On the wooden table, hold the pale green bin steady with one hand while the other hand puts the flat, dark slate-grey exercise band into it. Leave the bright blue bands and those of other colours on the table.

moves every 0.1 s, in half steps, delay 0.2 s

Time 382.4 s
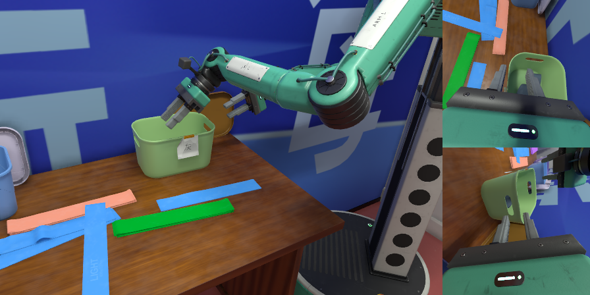C529 R509613511418538457466408482029e633593583 L465605470433569473458495591040e561561413

hold
hold
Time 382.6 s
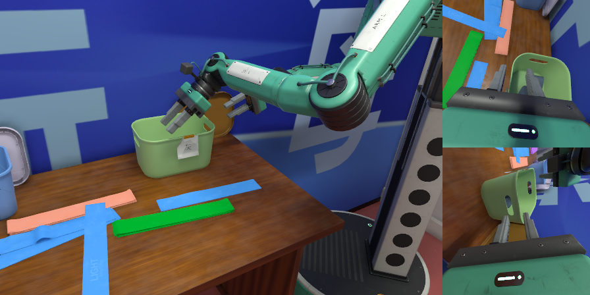C529 R509613511418538457466408482029e633593583 L465608469433568471455494589040e561562414

L499518498
L495542497
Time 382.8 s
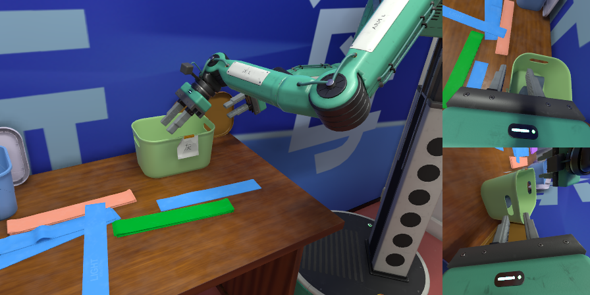C529 R509613511418538457466408482029e634593583 L465608469433568470455494589040e561562414

L495550497
L495544497
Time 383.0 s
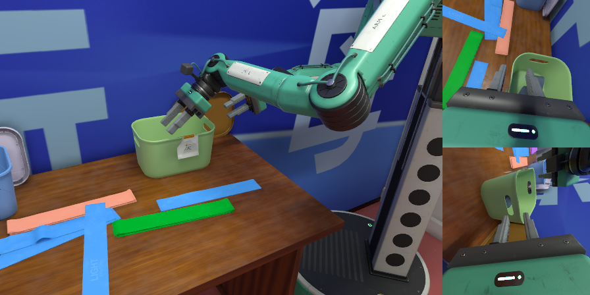C529 R509613511418538457466408482029e634593583 L465611469433568470455494589040e562563415

L496536498
L497528500
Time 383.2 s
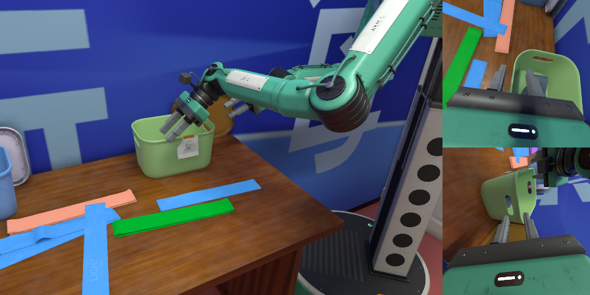C529 R509613511418538457466408482029e634593583 L464615468433568470455494589040e562564415

L500514500
hold
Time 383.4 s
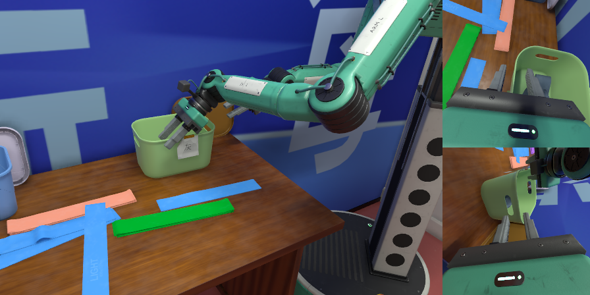C529 R509613511418538457466408482029e634593583 L463620468433568470455494589040e562565417

hold
L503498500500500500460
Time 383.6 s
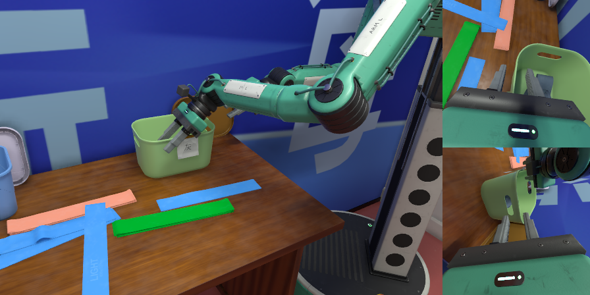C529 R509613511418538457466408482029e634593583 L463622468433568470455494589040e562566418

hold
hold
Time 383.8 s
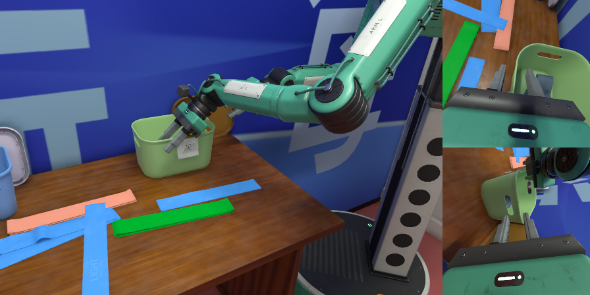C529 R509613511418538457466408482029e634593583 L463622468433568470455494589034e562566417

hold
hold
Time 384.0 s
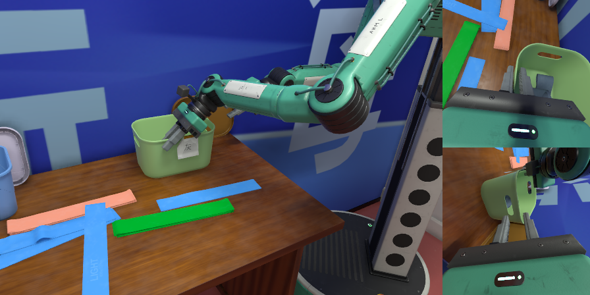C529 R509613511418538457466408482029e634593583 L463622468433568470455494589004e562566417

hold
hold
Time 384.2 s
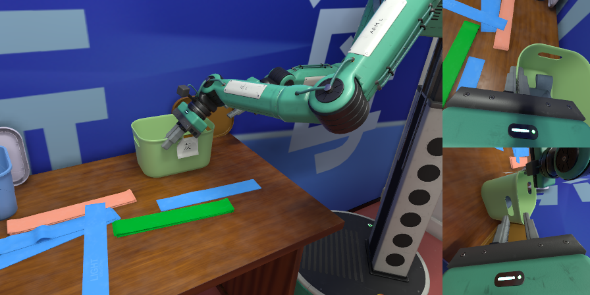C529 R509613511418538457466408482029e634593583 L463622468433568471455494589003e563566417

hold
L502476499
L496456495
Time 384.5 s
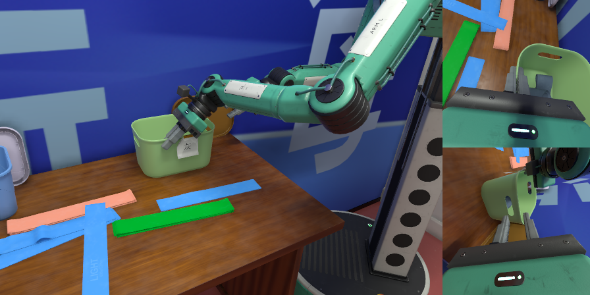C529 R509613511418538457466408482029e634593583 L463622468433568471455493589003e563566417

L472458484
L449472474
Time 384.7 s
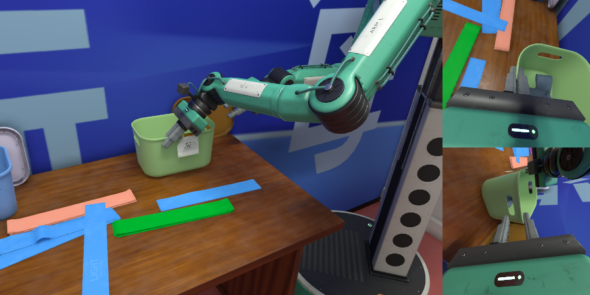C529 R509613511418538457466408482029e634593583 L462618467433568470455495589004e562564416

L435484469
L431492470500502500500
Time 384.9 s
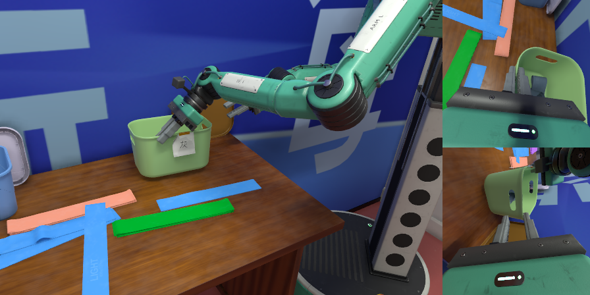C529 R509613511418538457466408482029e634593583 L459615465433568470455495589006e561563416

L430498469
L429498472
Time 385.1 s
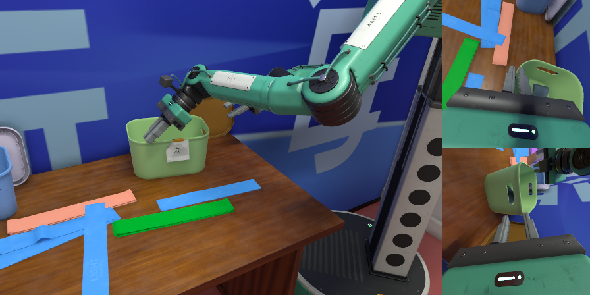C529 R509613511418538457466408482029e634593583 L449614461433568470455495589007e556560418

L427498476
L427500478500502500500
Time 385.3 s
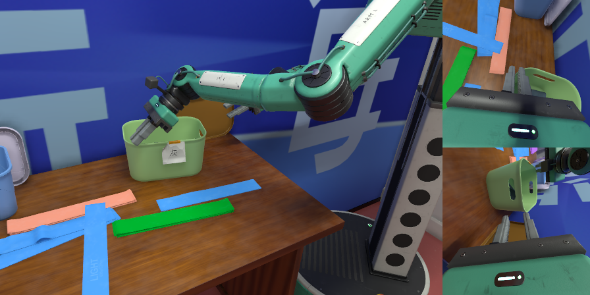C529 R509613511418538457466408482029e634593583 L440614457433568471455495589008e552559420

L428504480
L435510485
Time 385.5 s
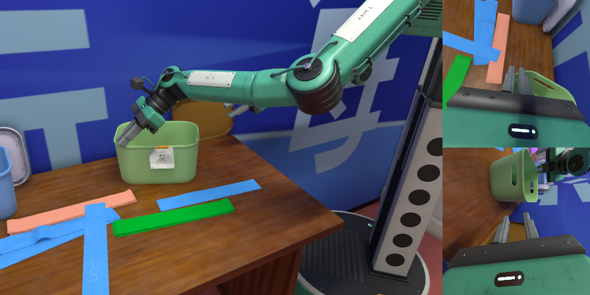C529 R509613511418538457466408482029e634593583 L434614455433568471455495589009e550558423

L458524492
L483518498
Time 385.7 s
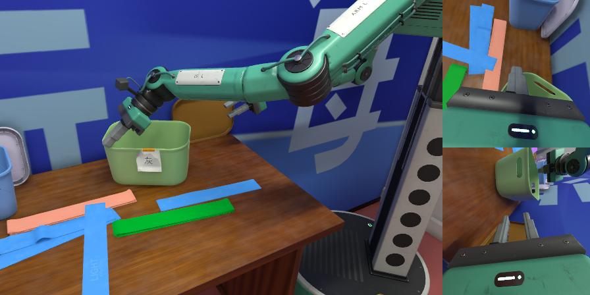C529 R509613511418538457466408482029e634593583 L424616453433569471456495590000e543555431

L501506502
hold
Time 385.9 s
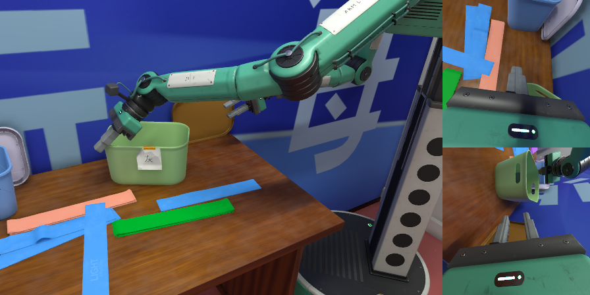C529 R508613511418538457466408482029e634593583 L421619452433569471456495590000e542554434

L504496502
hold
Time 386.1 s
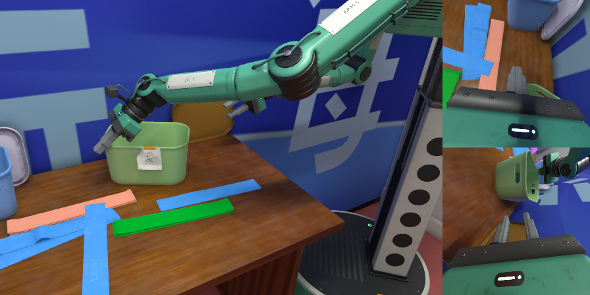C529 R509613511418538457466408482029e634593583 L422619452433568471456495590000e542554434

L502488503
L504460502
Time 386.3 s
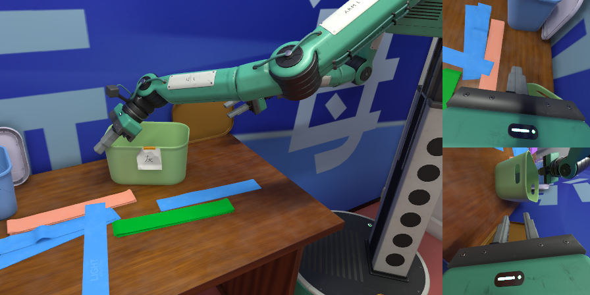C529 R509613511418538457466408482029e634593583 L422619452433568471456495590000e542554434

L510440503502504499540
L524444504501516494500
